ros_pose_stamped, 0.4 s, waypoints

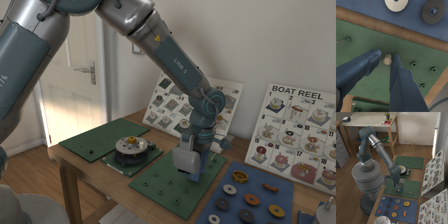R 52 -523 30, 0 0 -100, -58 81 0, 25. Base. Camera -368 -244 431, 86 -35 -37, -35 -93 7
pose: {position: {x: 0.0522, y: -0.5230, z: 0.0296}, orientation: {x: -0.307, y: 0.952, z: 0.002, w: 0.001}}
gripper: {position: 0.0247}
base: {forward: 0.0000, left: 0.0000, turn_left: 0.000}

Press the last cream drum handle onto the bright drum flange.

pose: {position: {x: 0.0528, y: -0.5251, z: 0.0244}, orientation: {x: -0.307, y: 0.952, z: 0.001, w: 0.001}}
gripper: {position: 0.0127}
base: {forward: 0.0000, left: 0.0001, turn_left: 0.000}
